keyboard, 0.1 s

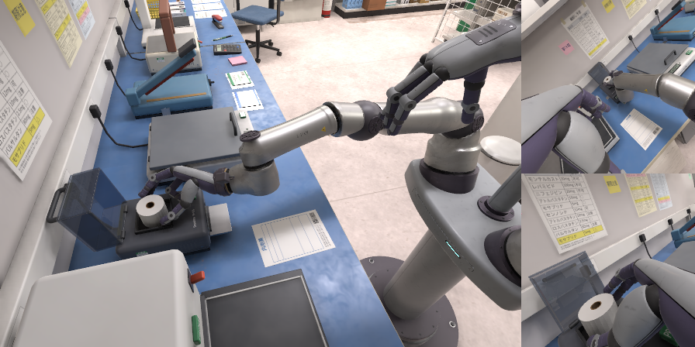R -241 515 400, -72 45 -52, -65 -20 73, 66, tips 18 11 137, 26 94 138, 6 93 138, -11 29 81. L 261 258 376, 0 100 0, 100 0 -1, 106, tips 17 12 136, 28 -115 137, 5 -116 138, -18 -116 134. Camera 1474, -1 72 70, 100 1 0

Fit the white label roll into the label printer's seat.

R> d2 r5 w3 z14 thumb 0 -5 0 index 1 5 0 middle 0 5 0
